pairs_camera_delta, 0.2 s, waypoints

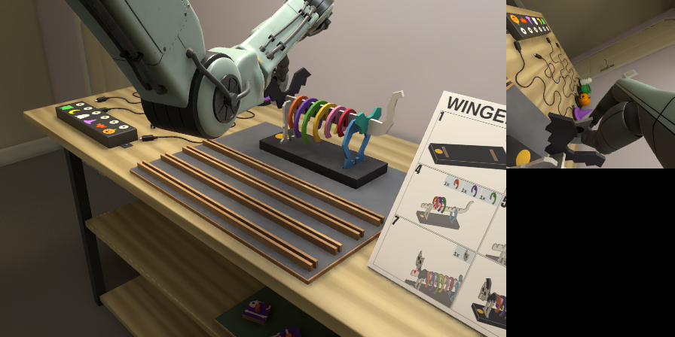R 53 -214 1067, 22 53 82, -60 -59 54, 0, tips 18 45 149, 22 67 151, 8 54 76, -13 52 67. Base. Camera 464, -1 -90 -44

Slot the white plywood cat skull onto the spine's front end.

position x=+0 y=-13 z=-7 rotation rx=-1.1 ry=-3.3 rz=+2.1 grip=+4 thumb thumb_x=+1 thumb_y=-7 thumb_z=+0 index index_x=-1 index_y=+8 index_z=-1 middle middle_x=+0 middle_y=-1 middle_z=+3 ring ring_x=+0 ring_y=-1 ring_z=+3 | base forward=+0 left=+0 turn_left=+0.0
